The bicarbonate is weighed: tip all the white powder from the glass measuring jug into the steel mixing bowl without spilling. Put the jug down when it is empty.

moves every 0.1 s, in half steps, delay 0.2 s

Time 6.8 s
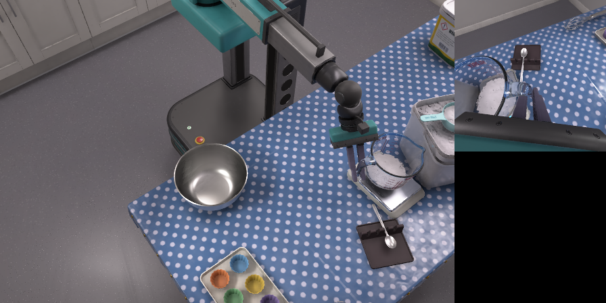C556 R585795424520585452402516488013e557734479

R487490501502500492500
R469484502
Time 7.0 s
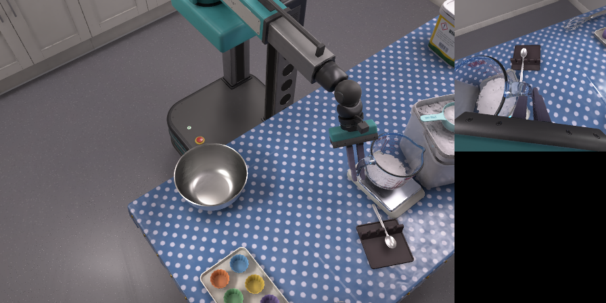C556 R585795424520585452402516488013e557734479

R451478504502502492500
R439476504502502492500
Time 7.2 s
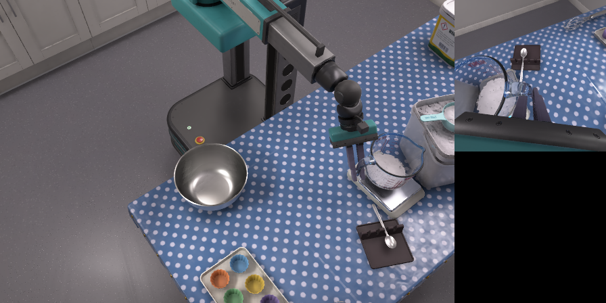C556 R583795424520585452402517488013e553733479

R425474503
R410472502501502495500
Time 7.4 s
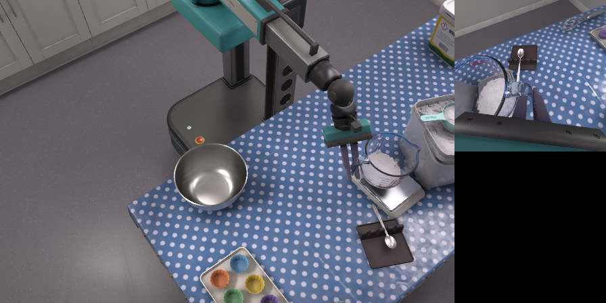C556 R578793424521585452402518489013e548731479

R402470503501504495500
R395472504
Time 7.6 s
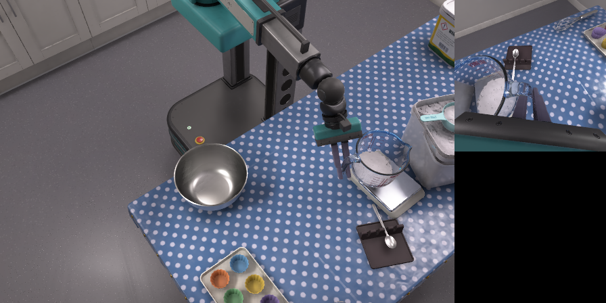C556 R569791424521585452402518489013e539729480

R393474504501504495500
R390476503500504496500
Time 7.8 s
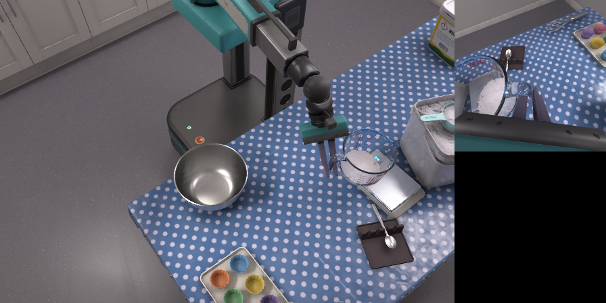C556 R558788424521585452402519490013e530727481

R390474503501504497500
R391474505501504497500
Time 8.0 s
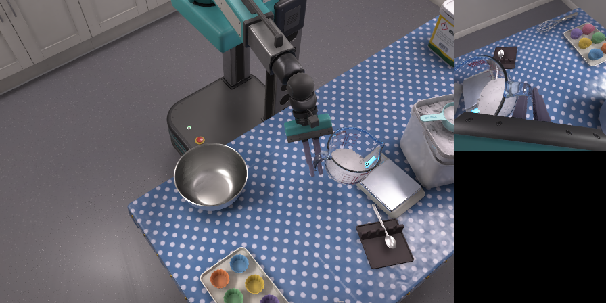C556 R547786425521585452402519491013e520725482

R393474504500504500500
R390474503499504503500
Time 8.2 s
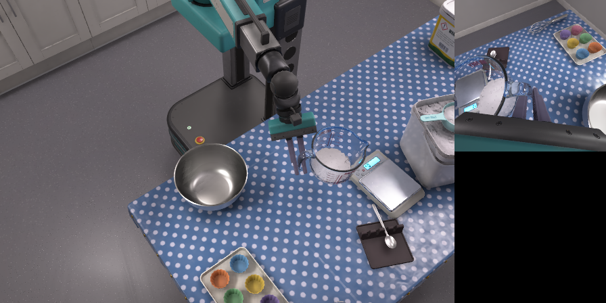C556 R535784425519585452402518492013e510723482

R390472503500504504500
R390472503499504505500
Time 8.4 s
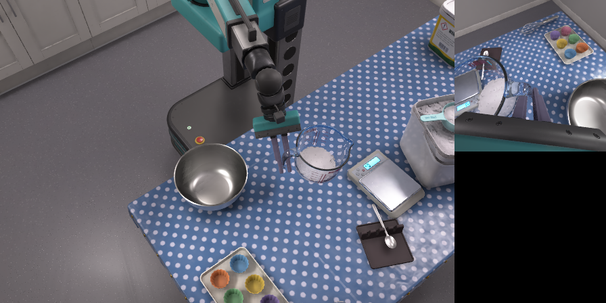C556 R523782425517586451401516493013e502721483

R390472503500504507500
R388474504500504507500
